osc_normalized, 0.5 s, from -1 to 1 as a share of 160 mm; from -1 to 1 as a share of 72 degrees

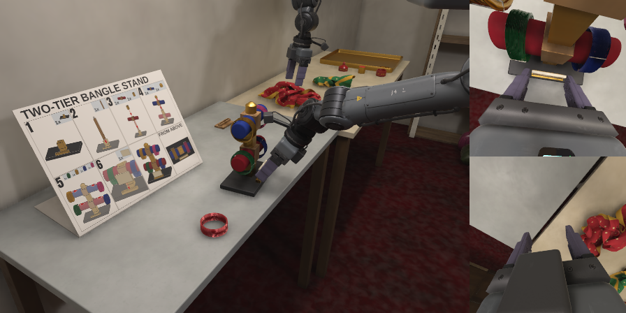R 402 -200 157, 13 2 -99, 49 -87 5, 70. L 436 308 45, 53 -12 -84, -22 -98 0, 69. Base. Camera 358 1152 532, 17 -87 -47, -98 -20 1

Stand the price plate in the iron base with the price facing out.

[0.000, 0.000, 0.000, 0.000, 0.000, 0.000, -0.49, -0.078, 0.016, 0.127, 0.000, 0.000, 0.000, -0.47, 0.000, 0.000, 0.000]
